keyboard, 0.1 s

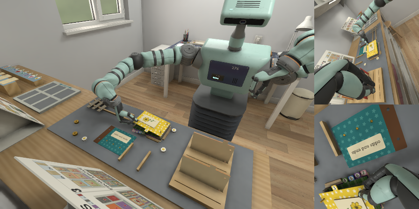R -90 471 521, 94 28 -18, -29 96 -1, 0, tips 13 34 103, 17 42 105, 3 41 105. L 366 293 478, 0 100 0, 100 0 6, 0, tips 12 -34 104, 18 -42 105, 4 -41 105. Base. Camera 1345, 1 58 81, 100 -2 0

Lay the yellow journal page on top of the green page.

-
